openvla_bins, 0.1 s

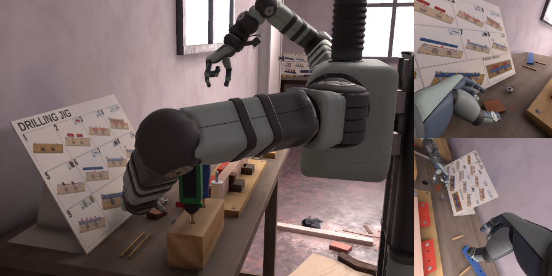R 32 -165 1301, 0 97 23, -97 6 -23, 26, tips 13 13 104, 13 66 105, 5 36 62, -8 34 55. L -135 162 1033, 41 44 80, 85 15 -51, 33, tips 13 -8 105, 12 -70 106, 5 -37 63, -9 -34 56. Base. Camera 432, 0 -97 -23

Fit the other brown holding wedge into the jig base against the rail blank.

128 128 128 128 128 128 82 128 128 128 128 128 128 128 128 128 128 128 128 129 132 129 128 128 128 106 128 128 128 128 128 128 128 128 128 128 128 128 128 128 128
